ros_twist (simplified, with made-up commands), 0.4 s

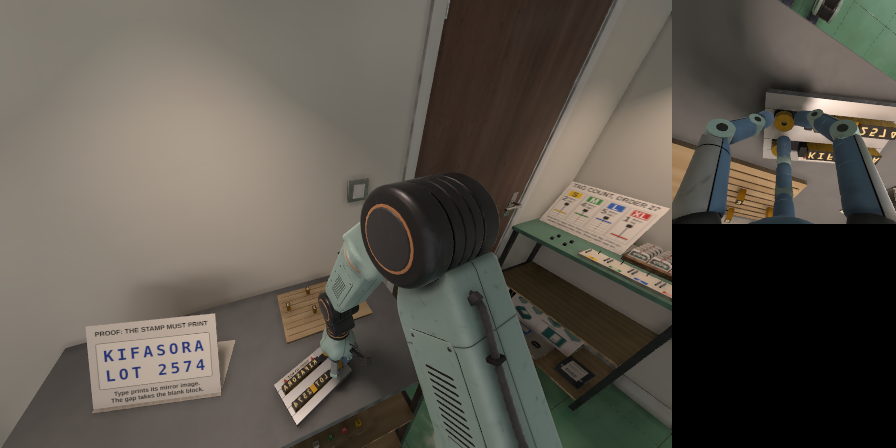R 373 49 49, -1 0 -100, 5 100 0, 29, tips 0 -22 147, 19 11 147, -20 11 147. Base. Camera 54 178 726, 80 -31 -52, -36 -93 0

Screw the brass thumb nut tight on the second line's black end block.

twist: {linear: {x: 0.000, y: 0.000, z: -0.017}, angular: {x: 0.00, y: 0.00, z: 1.75}}
gripper: {position: 0.029}
thumb: {thumb_x: 0.000, thumb_y: 0.000, thumb_z: 0.000}
index: {index_x: 0.000, index_y: 0.000, index_z: 0.000}
middle: {middle_x: 0.000, middle_y: 0.000, middle_z: 0.000}
cmd_vel: {linear: {x: 0.000, y: 0.000}, angular: {z: 0.000}}
